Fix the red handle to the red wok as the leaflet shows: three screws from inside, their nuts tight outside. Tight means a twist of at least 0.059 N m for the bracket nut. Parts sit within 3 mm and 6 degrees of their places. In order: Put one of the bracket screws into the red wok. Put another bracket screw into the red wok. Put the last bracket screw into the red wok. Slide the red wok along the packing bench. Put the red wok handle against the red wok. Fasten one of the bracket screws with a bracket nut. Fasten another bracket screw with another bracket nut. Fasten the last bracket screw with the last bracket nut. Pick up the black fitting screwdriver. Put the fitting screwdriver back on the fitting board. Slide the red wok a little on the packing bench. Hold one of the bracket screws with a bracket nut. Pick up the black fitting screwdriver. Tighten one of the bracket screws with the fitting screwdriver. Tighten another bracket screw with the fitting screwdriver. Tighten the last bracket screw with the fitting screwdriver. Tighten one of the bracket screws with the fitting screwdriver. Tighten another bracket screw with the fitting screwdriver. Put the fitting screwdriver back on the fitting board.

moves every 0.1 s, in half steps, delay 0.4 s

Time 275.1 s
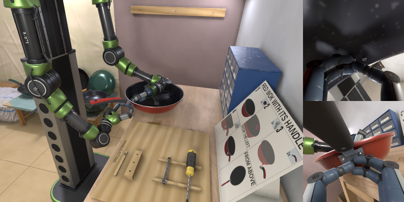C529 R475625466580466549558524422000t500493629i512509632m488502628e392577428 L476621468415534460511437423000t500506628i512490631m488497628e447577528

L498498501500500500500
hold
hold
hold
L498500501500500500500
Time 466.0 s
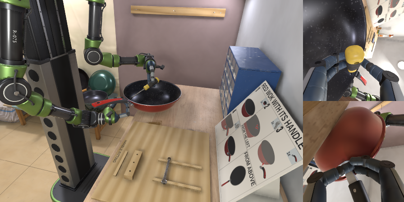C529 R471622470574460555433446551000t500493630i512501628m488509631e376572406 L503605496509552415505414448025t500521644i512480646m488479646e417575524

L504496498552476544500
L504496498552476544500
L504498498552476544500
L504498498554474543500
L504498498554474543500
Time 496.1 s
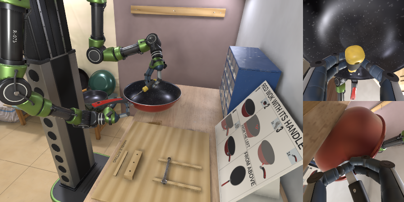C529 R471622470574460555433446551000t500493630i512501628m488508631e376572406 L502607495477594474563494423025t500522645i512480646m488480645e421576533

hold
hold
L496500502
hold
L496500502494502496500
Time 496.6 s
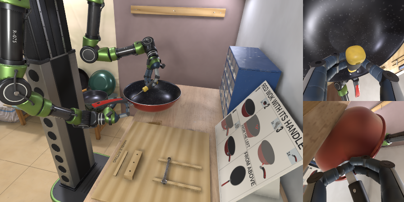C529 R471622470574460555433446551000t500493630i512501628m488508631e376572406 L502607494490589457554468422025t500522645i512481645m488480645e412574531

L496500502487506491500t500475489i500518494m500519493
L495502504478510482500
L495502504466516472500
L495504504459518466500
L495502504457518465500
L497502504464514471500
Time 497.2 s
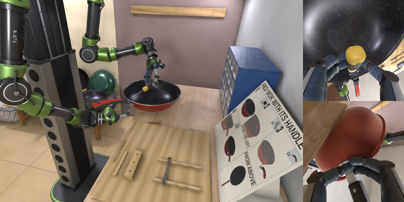C529 R471622470574460555433446551000t500493630i512501628m488508631e376572406 L502607494492588453552464423025t500523645i512481645m488480645e412574530

L497500504477508480500i500516494m500517495
hold
Rm500493496
hold
hold
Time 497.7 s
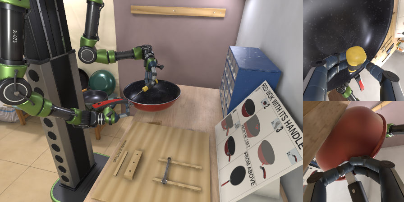C529 R471622470574460555433446551000t500493630i512501628m488508630e376572406 L501607495502575433534437430025t500523645i512482645m488481644e410573526

L498502501491504491500
Rt500508495m500492495 L498502501481508485500
L497502504470514475500
L497504504462518467500
L497504504458518465500
L497504504459516466500
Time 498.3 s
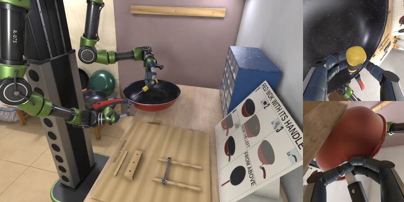C529 R471622470574460555433446551000t500493630i512501628m488507630e376572406 L502607495504572431531433432025t500523645i512482645m488481644e410573525

L496502502470512475500
hold
Rt500506496m500496499
hold
hold
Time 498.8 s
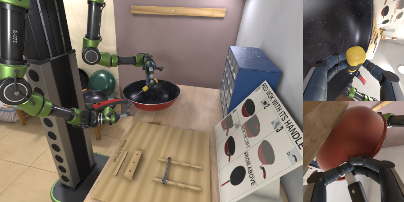C529 R471622470574460555433446551000t500493630i512501628m488507630e376572406 L502607495508553416511415448025t500523645i512482645m488481644e415574524

Rt500504498i500499500m500498500 L500500500503498501500t500474488i500515494
Rt500502499i500500501m500500501 L500500500507496505500
L500498500513494509500
Rt500502499 L497498499514494511500
Rt500503498i500499500m500499500 L497498499511496508500
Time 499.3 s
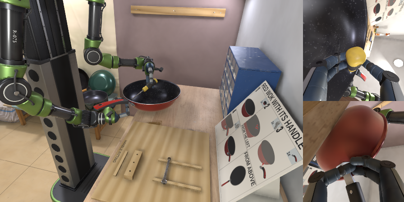C529 R471622470574460555433446551000t500496628i512502628m488503628e376572406 L501607495509547412504412453024t500523645i512483645m488480644e417575524

Rm500498499
Rt500504497i500498499 L497500499503498501500
hold
Rt500505497m500497499
Rt500502499i500499500m500499500
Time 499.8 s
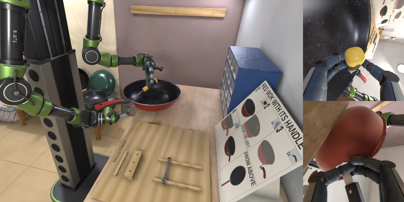C529 R471622470574460555433446551000t500495629i512503629m488504630e376572406 L502607495508555417512416446024t500522644i512482646m488479645e415574524

Rt500501500i500501501m500500501
hold
hold
hold
Rt500501499
hold
hold
hold
Li500517493m500519494
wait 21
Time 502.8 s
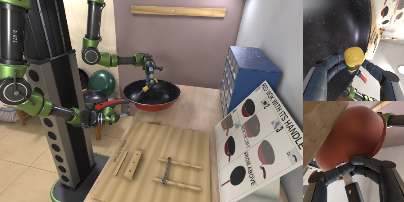C529 R471622470574460555433446551000t500495630i512504630m488504630e376572406 L502607495508555417513417446024t500521644i512481646m488479645e414574524

hold
hold
hold
hold
hold
hold
hold
Li500518492
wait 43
Lt500476490i500519492m500518495
hold
hold
hold
hold
hold
hold
hold
hold
hold
hold
hold
hold
hold
hold
hold
hold
hold
hold
hold
hold
hold
hold
hold
hold
hold
hold
hold
hold
hold
hold
hold
hold
Li500520491
hold
hold
hold
hold
hold
hold
hold
hold
hold
hold
hold
hold
L496496500501500497500
L493494499502498495500
L491490500504498494500
L491490500504498494500
L491488500505496493500
L491490500504496494500
L493492499502498495500
L497496499
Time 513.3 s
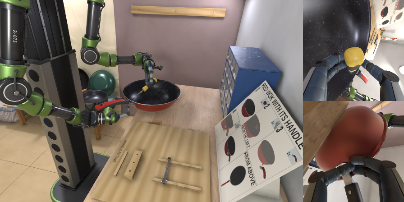C529 R471622470574460555433446551000t500495629i512504630m488504630e376572406 L501606495510557418512418445024t500521644i512481646m488479645e413574523

hold
hold
hold
L497500499499500498500
L497500499497502495500
L497500499493504490500
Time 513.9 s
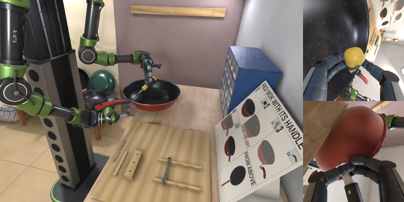C529 R471622470574460555433446551000t500495629i512504630m488504630e376572406 L500605495513558420510419443024t500521644i512481646m488479645e411573522

L498500501490504489500
L498500501490504489500
L500500500
hold
Rt500502499i500499500m500499499
Rt500501499
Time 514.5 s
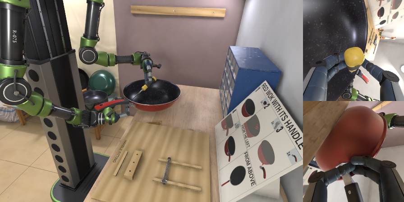C529 R471622470574460555433446551000t500495629i512504630m488504630e376572406 L500605495514555417506416446024t500521644i512482646m488479645e411573522

hold
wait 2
L497500499496502495500
L497500499492504493500
L497500499490506489500
L499500498491506491500
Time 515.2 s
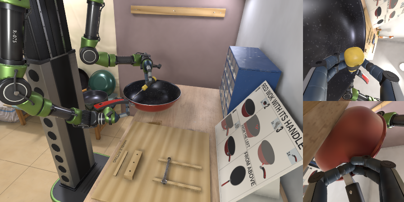C529 R471622470574460555433446551000t500495629i512503630m488504630e376572406 L500605495514553416503415447024t500521644i512481646m488479645e412574522

hold
hold
L497500499499500498500
hold
hold
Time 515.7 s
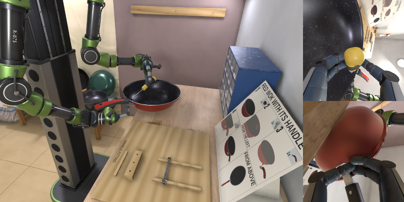C529 R471622470574460555433446551000t500495629i512503630m488504630e376572406 L500605495514548413498412452024t500521644i512481646m488479645e414574523

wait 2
L499500498499500498500
L500500500496502495500
L500500500494504492500
L498500501491504491500
L497500499491504491500
hold
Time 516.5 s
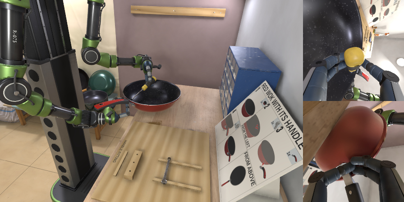C529 R471622470574460555433446551000t500495629i512503630m488504630e376572406 L500605495514547413496412453024t500521644i512481646m488479645e414574523

hold
L499500498499500498500
hold
hold
hold
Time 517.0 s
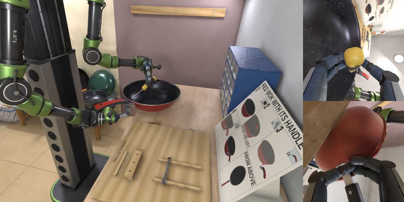C529 R471622470574460555433446551000t500495629i512503630m488504630e376572406 L500605495513541410491410457024t500521644i512481646m488479645e416575524

hold
L498500501496502495500
L498500501494504492500
L500500500490504489500
L500500500491504491500
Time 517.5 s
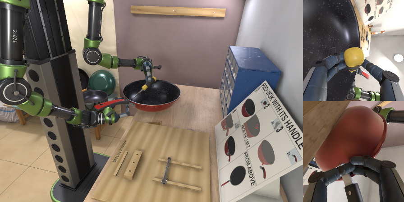C529 R471622470574460555433446551000t500495629i512503630m488504630e376572406 L500605495513541410490410458024t500521644i512481646m488479645e416575524

hold
hold
L498500501499500498500
hold
hold
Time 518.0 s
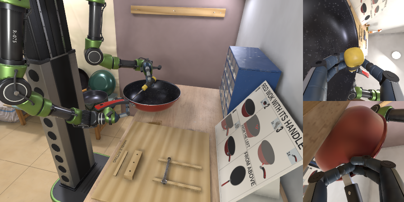C529 R471622470574460555433446551000t500495629i512503630m488504630e376572406 L500605495513536408485409462024t500521644i512481646m488479645e418575524

L499500498
Lt500477491i500521490
hold
L500500500504498503500
L498498501507496505500
L498498501511494510500
L498498501512492512500
L500498500510492511500
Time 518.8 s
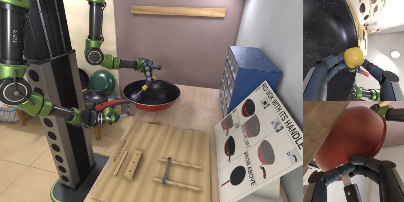C529 R471622470574460555433446551000t500495629i512503630m488504630e376572406 L500605495513535407484409463024t500521644i512481646m488479645e419575525

hold
hold
hold
L497500499502500499500
hold
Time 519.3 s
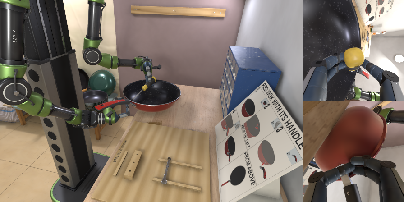C529 R471622470574460555433446551000t500495629i512503630m488504630e376572406 L500605495514542410492410456024t500521644i512481646m488479646e416575524

hold
hold
hold
hold
hold
hold
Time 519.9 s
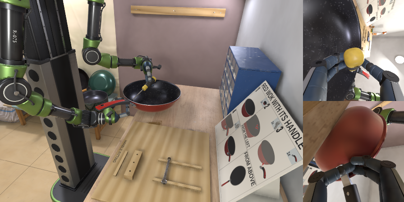C529 R471622470574460555433446551000t500495629i512503630m488504630e376572406 L500605495514543411492411455024t500521644i512481646m488479646e415574523

hold
hold
L500498500
hold
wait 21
Lt500478492m500519494
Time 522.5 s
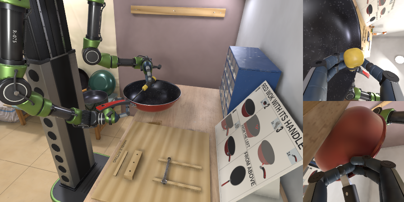C529 R471622470574460555433446551000t500495629i512503630m488504630e376572406 L500604495514543411492411455024t500521644i512481646m488479646e415574523

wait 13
R493502495
R488506488 L501500502
R481512485500502500500t500499500i500502501m500502501 L503498505
R479514484500504500500t500495500i500506501m500505501 L506496508
R475514485500506500500t500493500i500508501m500508501 L507494510
R475514485500508500500t500493500i500507500 L510492511501500502500
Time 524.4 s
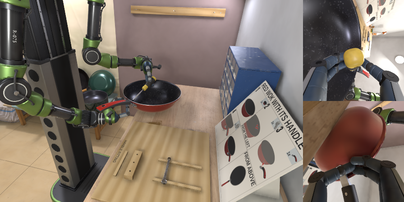C529 R471622470574460555433446551000t500495629i512503630m488504630e376572406 L500604495514543411492411456024t500521644i512482646m488479646e415574523

R473516486500510500500t500496500i500505500 L510484511510494511500
R476516487500510500500 L509476509519490522500
R483512493 L508470507527484529500
R489506496 L507468505530482534500
L506468504530482534500
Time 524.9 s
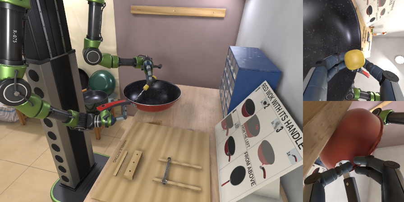C529 R467624466575460553434446553004t500489629i512510630m488510631e377572403 L501604496514544411492411455024t500521644i512482645m488479646e417575524

L507468505530482534500
L507468505530482534500
L508468507530480534500
L510468506532480534500t500477491i500519491m500520493
L509468505529482533500
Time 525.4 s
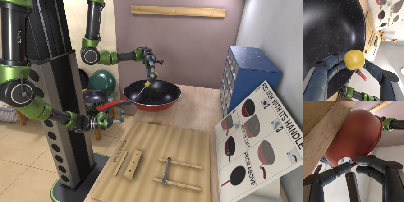C529 R464626465577460549437446556008t500487629i512512630m488512631e381572401 L503600498512559420511419442024t500521644i512482645m488479646e413574523

L506476504522486523500
hold
hold
L498498501501500502500
hold
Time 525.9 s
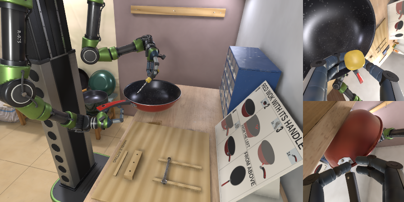C529 R464626465577460549437446556008t500487629i512512630m488512631e382572401 L505594499505577436537439430024t500521644i512483645m488479646e414574525

hold
hold
R496500500 B501500500
R490500503 B504500500
R485500505 B507500500
R479500508 B510500500
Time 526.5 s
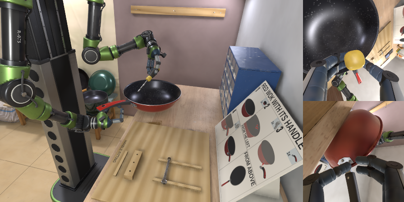C529 R464626465577460549437446556008t500487629i512512630m488512631e382572401 L505592500501582442544448427024t500521644i512483645m488479646e415574526

R479500508 B510500500
R482500509 B508500500
R486500507 B505500500
Li500518492
hold
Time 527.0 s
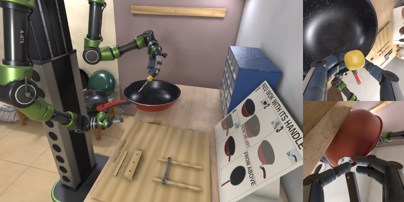C529 R464626464577460549437446556008t500487629i512512630m488512631e386572398 L507592499501582442544448427024t500521644i512483645m488479646e417574525

hold
hold
hold
hold
hold
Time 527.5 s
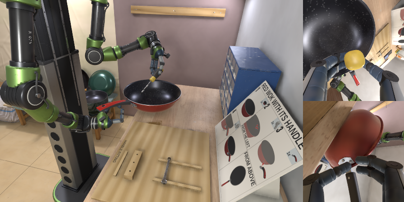C529 R464627465577461549437446556008t500487629i512512630m488512631e393572396 L510592498501582442544448427024t500521644i512482645m488479646e419574524

L499498498
L507496483494504496500
L522496463489508492500
L539492434481514487500
L550488409474518484500
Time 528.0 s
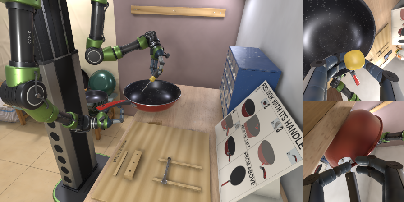C529 R464627465577460549437446556008t500487629i512512630m488512631e393572396 L510592498501582442544448427024t500521644i512482645m488479646e419574525

L556484386467520483500
L556478371463520482500
L551474362459516484500
L544468357456512488500
L537466356455508490500
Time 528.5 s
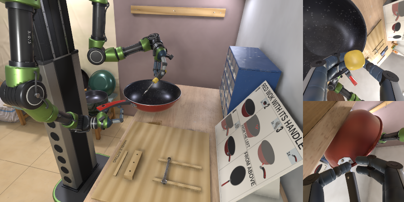C529 R463626465577460549437446556008t500487629i512512630m488512631e393572396 L514591491502578437538441429024t500521644i512482645m488479646e424576527

L532464354454504493500
L527464354453498500500
L524464351453494505500
L521468350454488511500
L518472349457484516500
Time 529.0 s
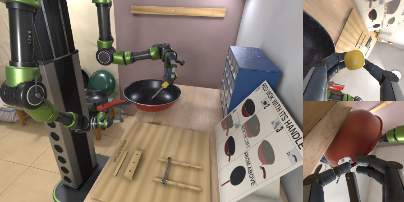C529 R464627465577460549437446556008t500487629i512512630m488512631e393572396 L525586461500556417522419445024t500521644i512482645m488479646e437577530

L515482346462476527500i500517493m500521492
L511494348466472536500
L508516350478468546500
L504538356489470552500
L491562362508476554500
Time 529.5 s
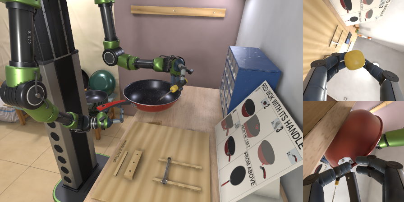C529 R464627465577460549437446556008t500487629i512512630m488512631e393572396 L531578430502528404526407474024t500521644i512482645m488479646e448577526

L480580372523484553500
L474592382538492551500
L477596393548496548500
L490594414553496545500
L506588435556494542500
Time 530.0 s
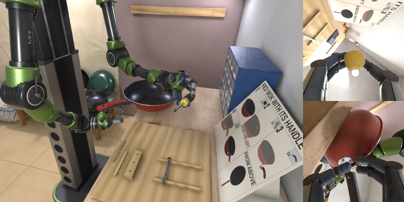C529 R464627465577460549437446556008t500487629i512512630m488512631e393572396 L534581400515516402556417495024t500521644i512482645m488479646e455575516

L521578461554492538500
L531568481550490536500
L533558500545488534500
L531546509542490531500
L525534515533492526500
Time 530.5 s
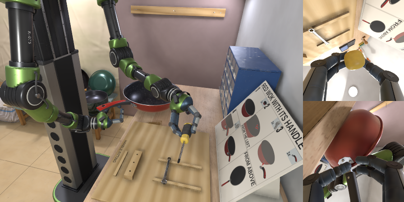C529 R464627464577460549437446556008t500487629i512512630m488512631e393572396 L531601379509549413580445477024t500521644i512482645m488479646e462570501

L515526513526494521500
L506530504516496515500
L498540492
L496548482
L492552479
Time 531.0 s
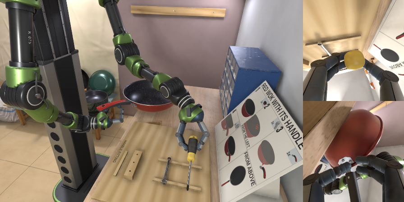C529 R464627464577460549437446556008t500487629i512512630m488512631e393572396 L536613377500573432591471470024t500521644i512482645m488479646e471563489

L493544481
L495534489
L496526495
L498520501
L497514504
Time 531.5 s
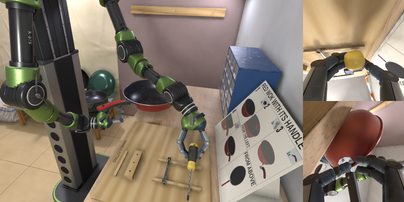C529 R464627464577460549437446556008t500487629i512512630m488512631e393572396 L537623376495579439593482470024t500521644i512482645m488479646e475558483

Lt500477490i500516494m500521492
hold
hold
L500500500500500500500
hold
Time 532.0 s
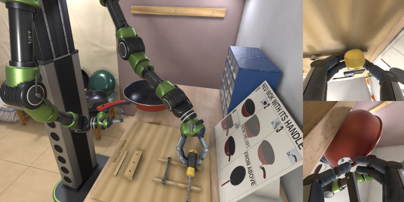C529 R463626465577460549437446556008t500487629i512512630m488512631e393572396 L537627374496578438593481470023t500522644i512483644m488480645e477554479

hold
hold
hold
hold
L498498501500500500500
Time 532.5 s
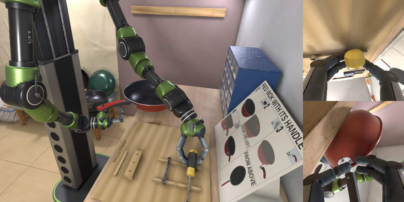C529 R463627465577460549437446556008t500487629i512512630m488512631e393572396 L537627374495578438594482470024t500521644i512482644m488479645e477554479

hold
hold
hold
Lt500480492i500514495m500518493
Lt500491498i500506499m500508498
Lt500501500i500499500m500499500
